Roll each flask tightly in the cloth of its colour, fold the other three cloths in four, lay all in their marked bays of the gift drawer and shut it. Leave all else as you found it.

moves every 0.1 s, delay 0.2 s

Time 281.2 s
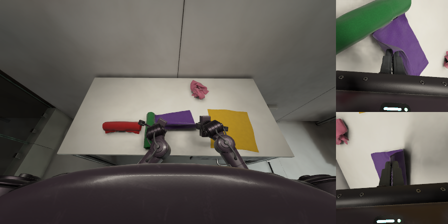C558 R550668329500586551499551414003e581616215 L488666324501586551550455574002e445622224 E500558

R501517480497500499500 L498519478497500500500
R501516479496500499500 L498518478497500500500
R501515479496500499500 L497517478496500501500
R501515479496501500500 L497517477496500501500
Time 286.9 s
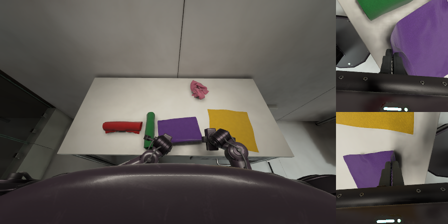C558 R557672310499596526504526404003e566617208 L494673302501596527546476585002e418619241 E500558

R498490519495499499500 L495490517495499501500
R498491519495499499500 L495492518495498501500
R498493520495499499500 L495494519495498501500
R498496521495499499500 L495498518495499501500
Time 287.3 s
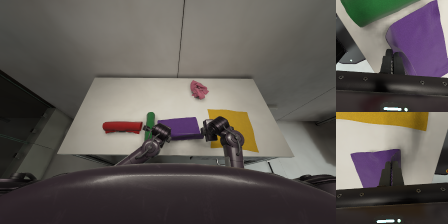C558 R555668318499598519506519402003e553622221 L493669310500598519545482588002e428622239 E500558

R498500520495499499500 L494502518495499501500
R499504519495498499500 L494506518495499501500
R499508519495498498500 L495508517495498501500
R499510518495499498500 L495510517495498501500
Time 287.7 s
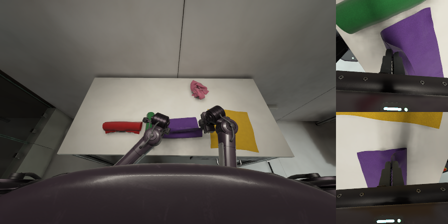C558 R554669327499599511508511401003e551623234 L492670319500599512543489590002e437623241 E500558

R499510518496499499500 L495511516495499501500
R499511517496499499500 L495512515495499501500
R499512516496499499500 L495513515495499501500
R499513516496499499500 L495513515496499501500
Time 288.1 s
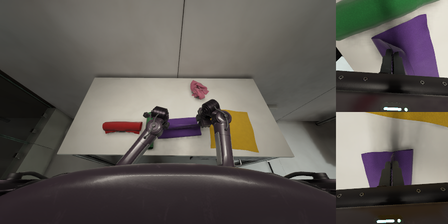C558 R552674335500600504510504401003e554623245 L491675326500600504541496591002e445623246 E500558

R498513516496499499500 L495514514496499501500
R499514515497499499500 L495514513496499500500
R499514514497499499500 L495514513496499500500
R499512512497499499500 L495512511497499501500
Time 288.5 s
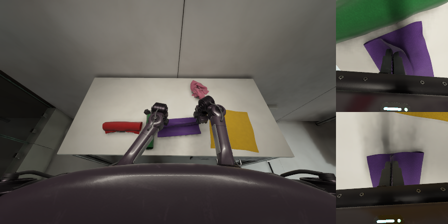C558 R551681342501600497512497401003e557621255 L490681333500600498539502592002e452621252 E500558

R500509510498499499500 L496510509497499501500
R500506507 L496507506
R501503504499500499500 L497504503
R501501501 L497502501
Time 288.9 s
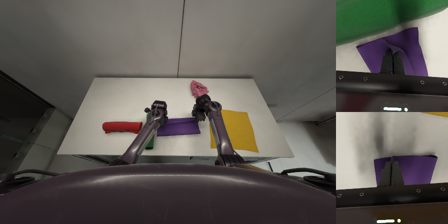C558 R551686346501600494513494401003e559619262 L489686337500600493538506592002e455620257 E500558

L497502499499500501500
hold
hold
hold
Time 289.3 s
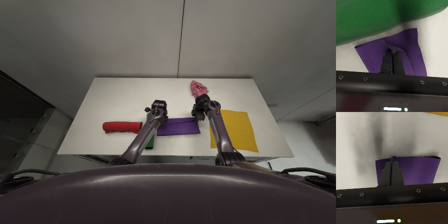C558 R551687347502600493513493401003e559618264 L489687338500600493537507592002e456619259 E500558

L496501499
Le495501502
hold
hold
L497500499
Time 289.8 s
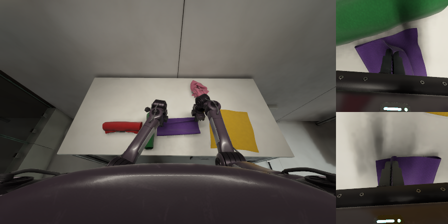C558 R551687347502600493513493401003e559618264 L489686338500600493537507592002e455619258 E500558

R501497499 L497498498
R500494496 L497493498
R500491493 L496488497
R500488491 L496483496
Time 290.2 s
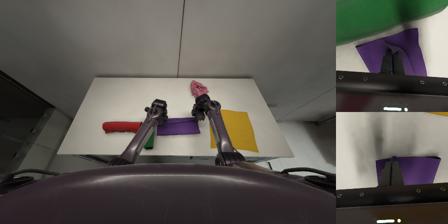C558 R551686347502600493513493401003e558619263 L489686338500600493537507592002e455620258 E500558

R500486488 L497479494
R501485487 L497476493
R500485487 L497476492
R500485487 L497476491e500501495
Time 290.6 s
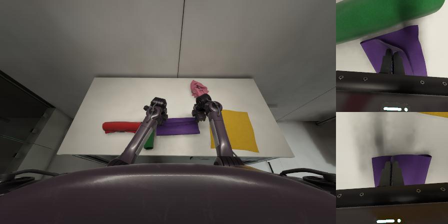C558 R550681343502600494513493401003e556620258 L489678336500600493537506593002e453620256 E500558

R501484486 L497477489
R500484485 L497478487
R500485486 L498478486
R500487487 L498480487
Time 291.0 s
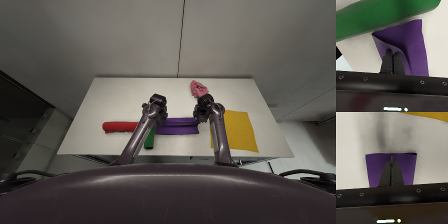C558 R550675337502600494513493401003e551622252 L488668332500600493537506593002e453621252 E500558

R500489490 L497485490500500501500
R500496497499501500500 L497495499500499501500
R500505505 L497507510500498501500
R501510510500501500500 L498514517
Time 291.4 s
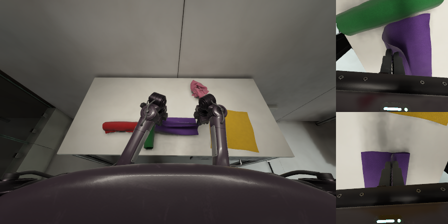C558 R550670333502600493513493401003e548622250 L488661328500600493537506593002e453622250 E500558

R501511511 L498516519500499501500
R501511510 L498515518500499501500
R500511509500501499500 L497515516500499501500
R500510508500502500500 L497516516501498501500
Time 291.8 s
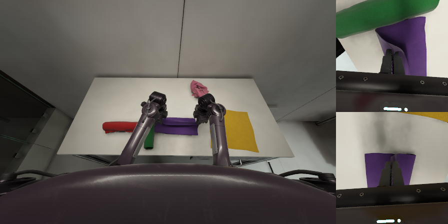C558 R550675337501600493512493401003e552621254 L488668335500600492534507594002e454620256 E500558

R500510508 L497516516
R500510508501501500500 L497517515501499500500
R500509508 L497518515500498501500
R500509507500501499500 L497518514500498501500
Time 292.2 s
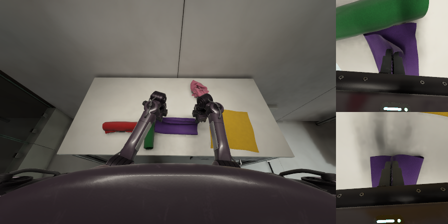C558 R549680341500600493510493401003e555620258 L488675343500600493532507594002e455618262 E500558

R500509507500502499500 L497517513501498501500
R500508506 L497515511
R501506504500501500500 L497513509501499500500
R501504503 L497509506
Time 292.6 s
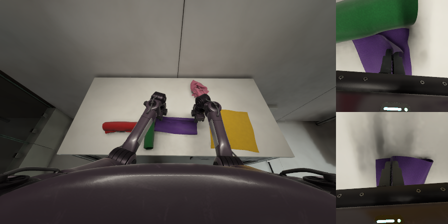C558 R549685345501600493508493401003e557619261 L488684348499600493529507595002e456615268 E500558

R501502501 L497505503500499501500
L497504501
hold
L497503500
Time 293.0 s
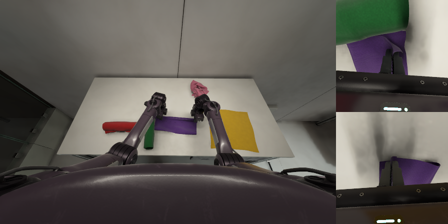C558 R549687346500600493507493400003e558619263 L488687351500600493528507596002e457614272 E500558

hold
hold
hold
Le495498505
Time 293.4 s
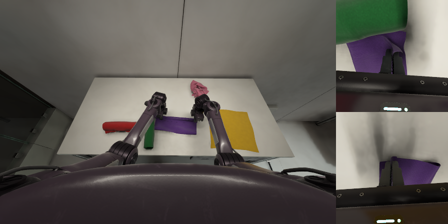C558 R549687347500600493507493400003e558619263 L488687352500600493528507596002e457613272 E500558

hold
Le493497507
hold
Le493496509
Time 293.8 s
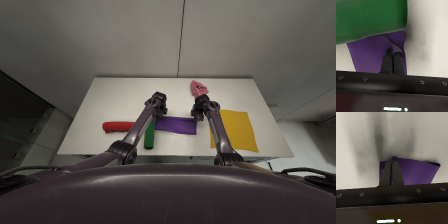C558 R549687347500600493507493400003e558619263 L488687352499600493528507596002e456613273 E500558

hold
L497502498
R501497498 L497500497
R501495497499501500500 L497497496499500501500
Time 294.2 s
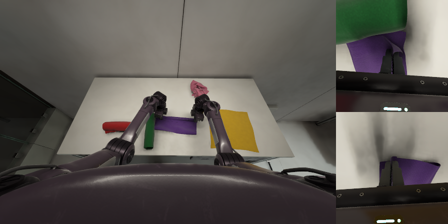C558 R549687347500600493507493400003e558619263 L488687352500600493528507596002e454612275 E500558

R501494496498501499500 L497494494
R502493495497502499500 L498491491498501501500
R502492493497502499500 L498490489497500500500
R502495492497502499500 L499493487496500500500
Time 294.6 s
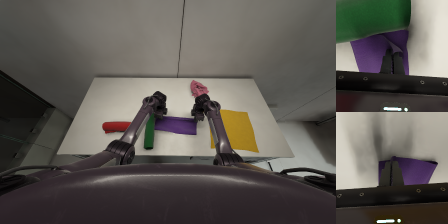C558 R549685345500600490505490401003e556619262 L488684349500600491528509595002e455614272 E500558

R502499491496503499500 L499498485496500501500
R502502492496503500500 L499504486497500501500
R501504495497502500500 L499507489497500501500
R501504496497501499500 L499507491
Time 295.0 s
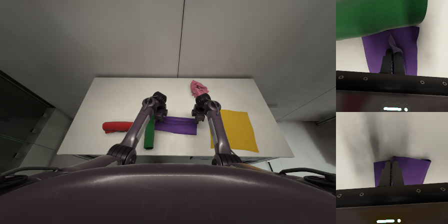C558 R550684342500599486501486401003e555619262 L488684344500599486528513595002e456615269 E500558

R501503497498501499500 L499506494498501501500
R501502497 L498504495
R501501498 L498502496
hold
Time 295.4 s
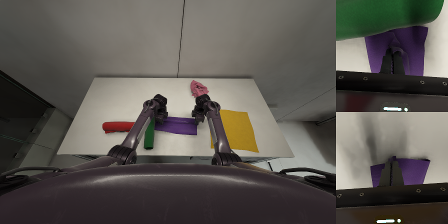C558 R550686341500599483500483401003e555619263 L489686341500599483528516594002e456615269 E500558

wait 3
R500498498 L497501497
R499496496 L497500495
R498493493501501500500 L496497492501500501500
R498491490502501500500 L495494490502500500500
